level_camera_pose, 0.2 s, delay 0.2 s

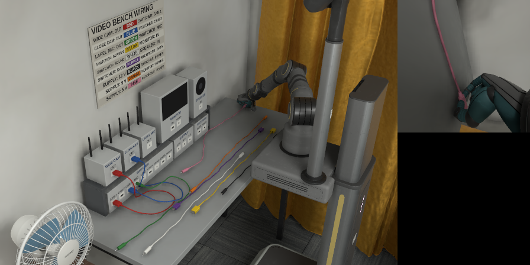R 239 1173 2191, 22 85 47, -85 -8 53, 2, tips 14 28 90, 15 48 92, 5 37 55. Base. Camera 1174, 0 52 85, 100 0 0
R560793798522585547415492553002t500500500i500500500m500500500 B500500500

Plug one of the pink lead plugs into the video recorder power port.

R560792798522585547415492553001t501505498i501495497m500501498
